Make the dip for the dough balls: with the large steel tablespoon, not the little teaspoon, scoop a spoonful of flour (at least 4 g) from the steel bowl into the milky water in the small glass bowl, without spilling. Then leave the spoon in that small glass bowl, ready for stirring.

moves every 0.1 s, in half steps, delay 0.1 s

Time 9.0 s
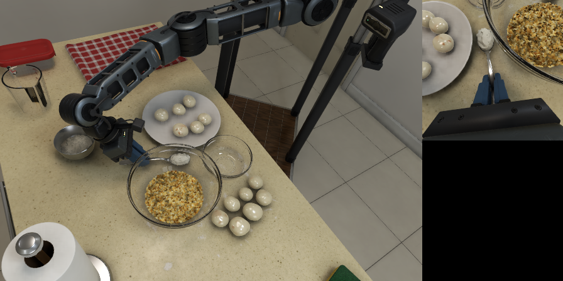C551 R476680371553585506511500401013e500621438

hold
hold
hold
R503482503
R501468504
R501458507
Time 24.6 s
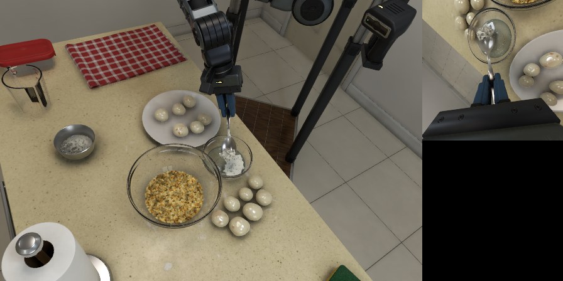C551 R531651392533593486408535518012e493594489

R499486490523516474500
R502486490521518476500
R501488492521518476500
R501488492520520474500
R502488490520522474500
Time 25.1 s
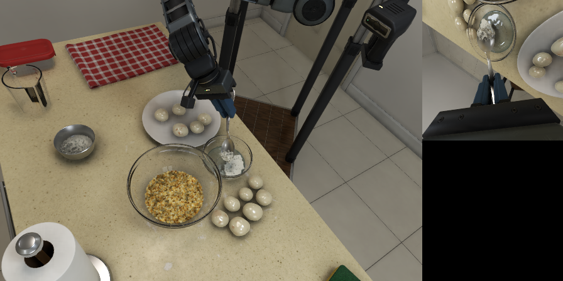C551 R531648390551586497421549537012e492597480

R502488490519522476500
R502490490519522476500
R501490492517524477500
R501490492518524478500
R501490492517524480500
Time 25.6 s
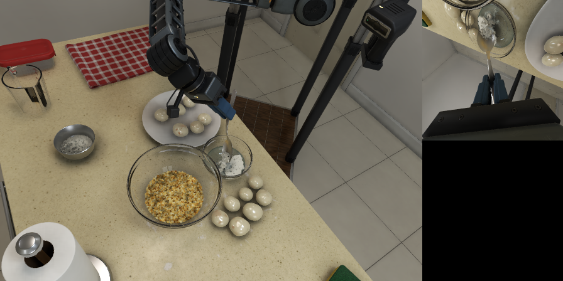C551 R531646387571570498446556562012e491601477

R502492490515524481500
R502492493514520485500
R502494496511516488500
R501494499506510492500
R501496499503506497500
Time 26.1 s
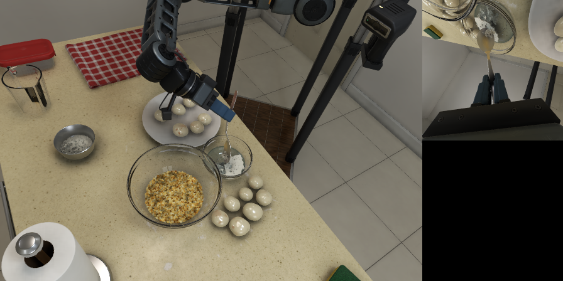C551 R530645384580559492468553578012e491604478

hold
hold
hold
R503498503499498501500
R503498503497496503500
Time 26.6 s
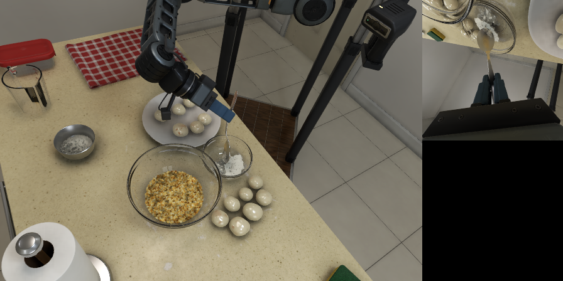C551 R530645384581558491471553580012e491604478

R503498503498496504500
R504500504497494508500
R504502507492490512500
R505506509489484518500
R508508509489480523500
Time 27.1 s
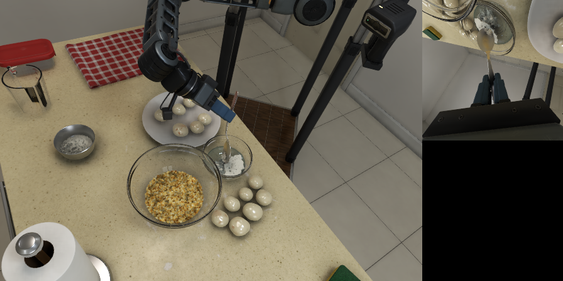C551 R531646385578562493464553576012e491603478

R511508509488480526500
R509510510488480529500
R509510510487480530500
R511510509488480532500
R511512509490482531500
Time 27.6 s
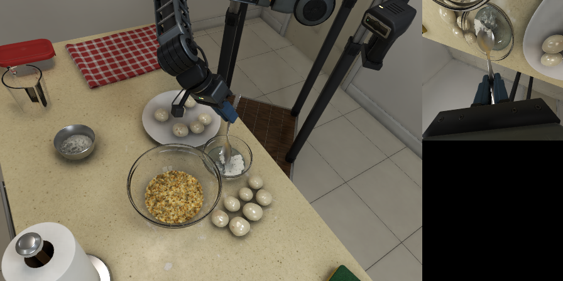C551 R532649386563577498441550564012e492596477

R511512509491482532500
R511510506492484534500
R511510506492484534500
R511512506492486534500
R511512506494486535500
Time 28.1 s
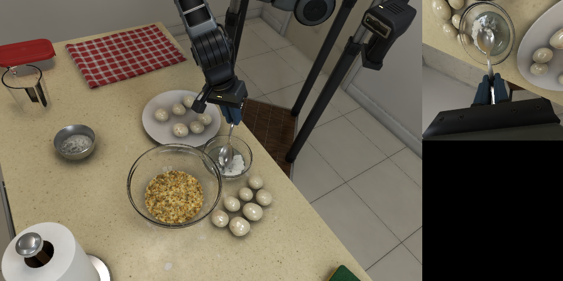C551 R535653388535594500417531547012e493586475

R512512505495488537500
R512512505495488534500e513462470
R510516505494490529500e504492475
R508522503493494525500e495518483
R505528503489498518500e495526491
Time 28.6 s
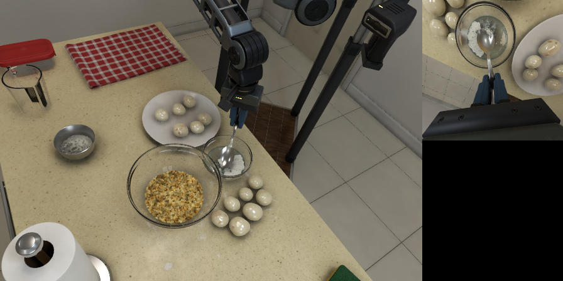C551 R537657389505600498407506536012e496576469

R503530500488498511500
R500526500488500505500
R500522500490500504500
R501512501
hold
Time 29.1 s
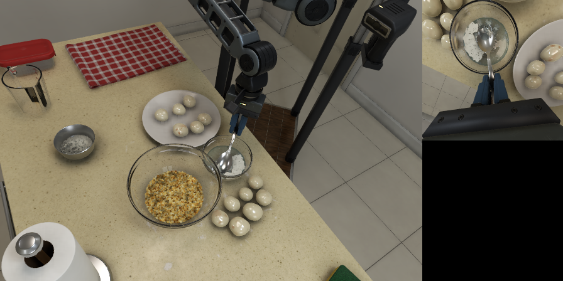C551 R538665389495599488406499535012e495582469

hold
hold
hold
hold
hold
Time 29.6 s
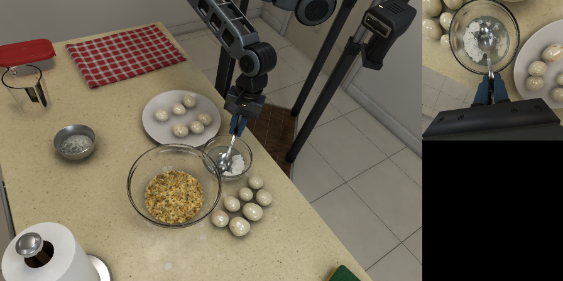C551 R538666389495599487406499534013e494582469

hold
hold
hold
hold
hold
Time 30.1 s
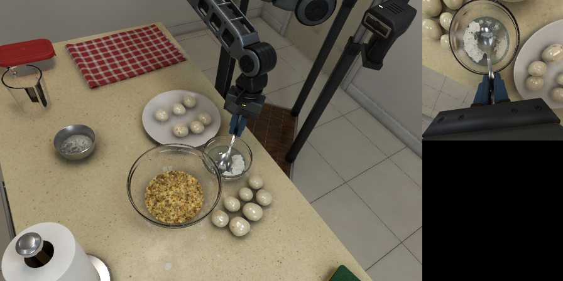C551 R538666389495599488406499534013e494582469

hold
hold
hold
hold
hold
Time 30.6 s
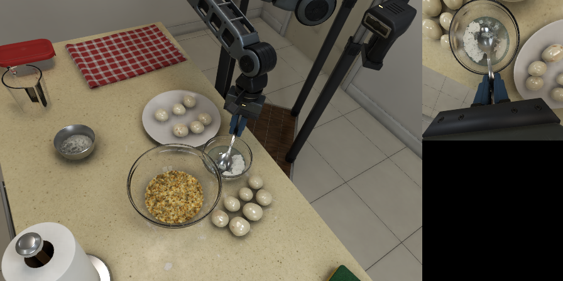C551 R538666389495599488406499534013e494582469

hold
hold
hold
hold
hold
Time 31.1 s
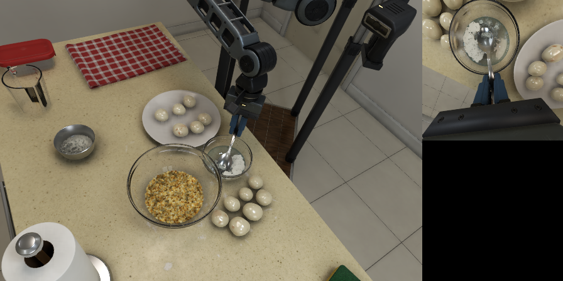C551 R538666389495599488406499534013e494582469

hold
hold
hold
hold
hold
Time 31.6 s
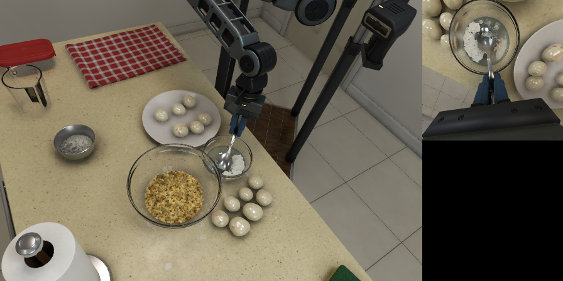C551 R538666389495599488406499534013e494582469

hold
hold
hold
hold
hold
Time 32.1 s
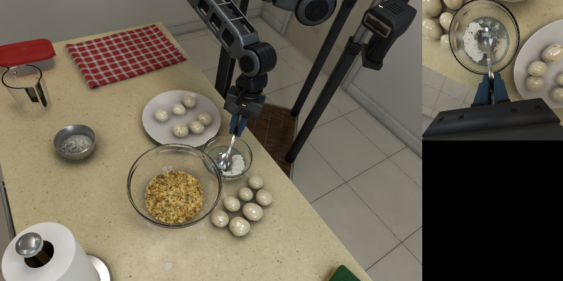C551 R538666389495599488406499534013e494582469

hold
hold
hold
hold
hold
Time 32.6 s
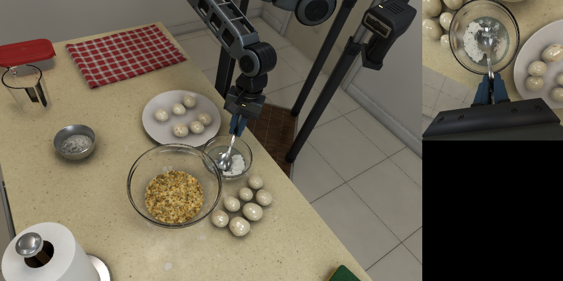C551 R538666389495599488406499534013e494582469

hold
hold
hold
hold
hold
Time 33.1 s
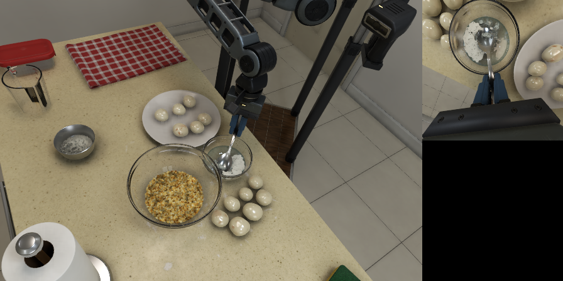C551 R538666389495599488406499534013e494582469

hold
hold
hold
hold
hold
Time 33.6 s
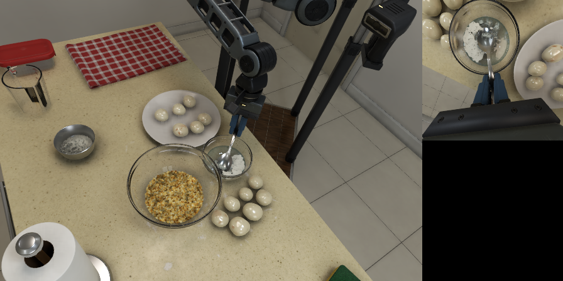C551 R538666389495599488406499534013e494582469

hold
hold
hold
hold
hold
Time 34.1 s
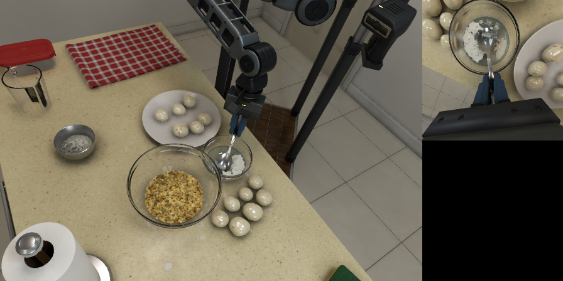C551 R538666389495599488406499534013e494582469

hold
hold
hold
R500498503500500500524
hold
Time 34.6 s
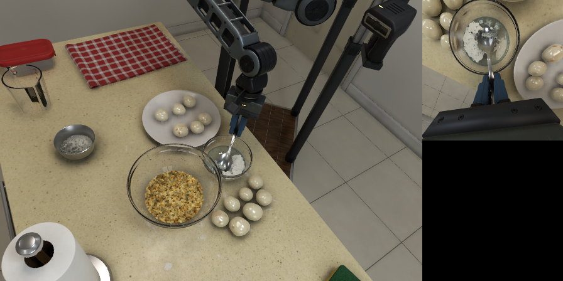C551 R538666389495599488406499534013e494582469

R501496501
hold
hold
hold
hold
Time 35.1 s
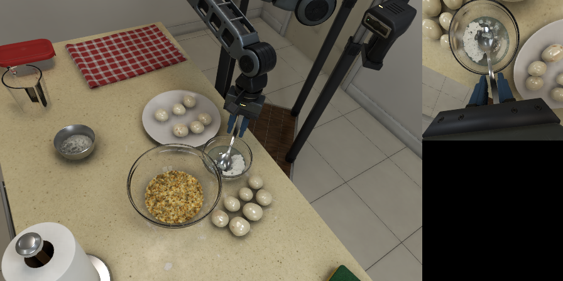C551 R538666389495599488406499534029e494582469

hold
R501494501
R501482504
R502468506499500501500
R505456509
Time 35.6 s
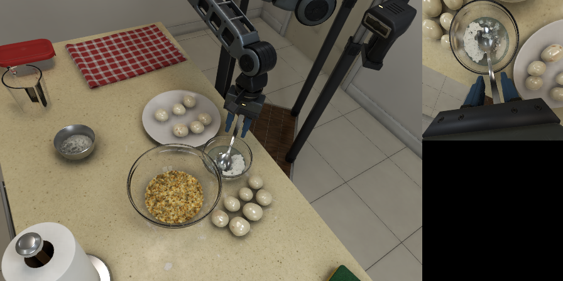C551 R538665389495599488406499534037e495582469

R506448513496500501500
R509440519491500502500
R510432523488500505500e501492547
R512422529484500506500e501500558
R512418532484500506500e503496561
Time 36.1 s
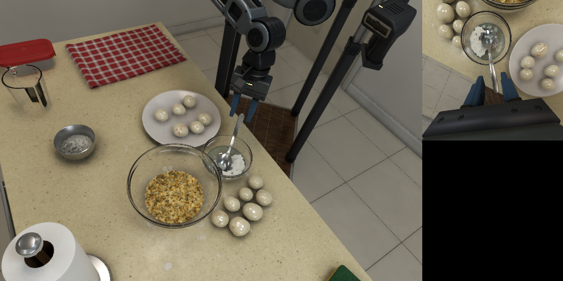C551 R539650392492598482406499535037e496575477

R511424530484500506500e501510552
R508440525487500503500e500514543
R506458516491500502500e501504528
R505474512494500502500
R504486507
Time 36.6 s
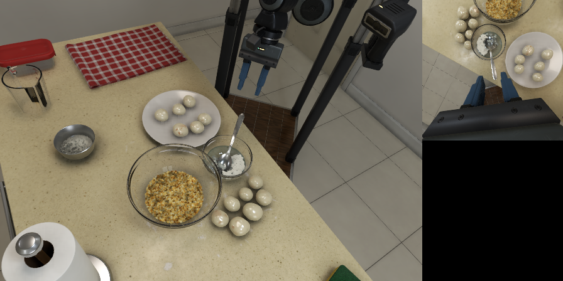C551 R541633399488594469406499535037e497576490

R503494503
hold
hold
hold
hold
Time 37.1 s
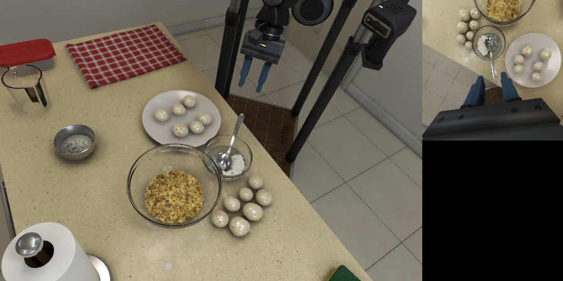C551 R542632399488594468406499535037e497576491

hold
hold
hold
hold
hold
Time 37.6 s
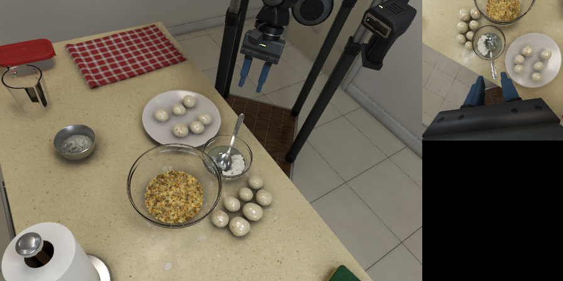C551 R542632399488594468406499535037e497576491

hold
hold
hold
hold
hold
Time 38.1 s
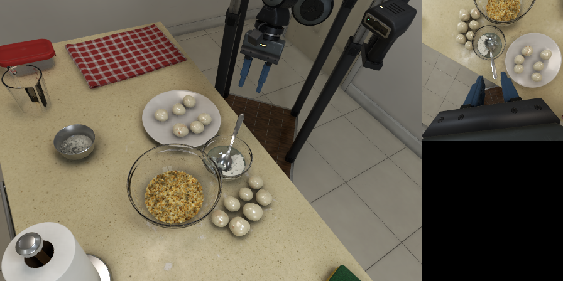C551 R542632399488594468406499535037e497576491

hold
hold
hold
hold
hold
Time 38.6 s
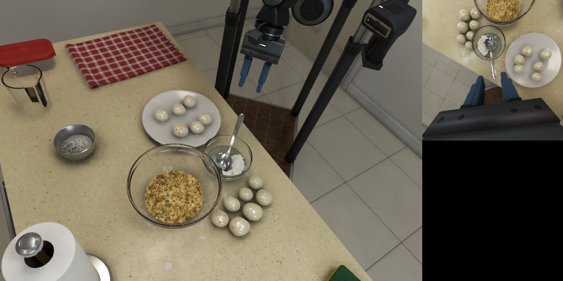C551 R542632399488594468406499535037e497576491

hold
hold
hold
hold
hold
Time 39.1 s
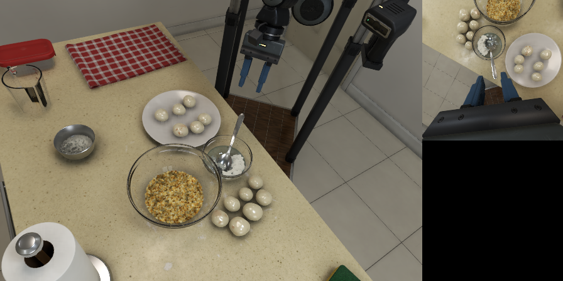C551 R542632399488594468406499535037e497576491

hold
hold
hold
hold
hold
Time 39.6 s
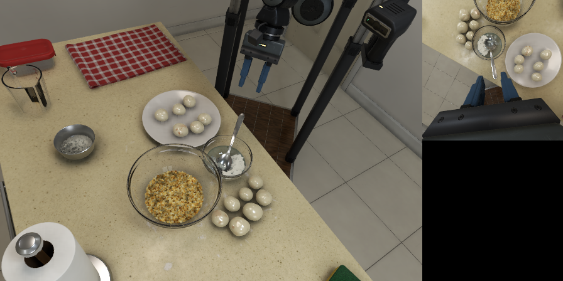C551 R542632399488594468406499535037e497576491

done
